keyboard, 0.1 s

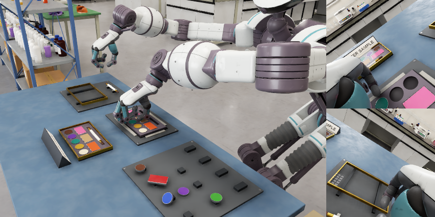R -270 451 1321, -1 100 -1, -88 -2 -48, 4, tips 24 41 133, 27 75 135, 8 54 93. L -112 544 961, -4 100 0, 90 4 44, 19, tips 24 -30 133, 27 -83 136, 8 -56 80. Camera 554, 0 45 89, 100 0 0

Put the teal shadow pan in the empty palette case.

L> d1 r5 s2 z2
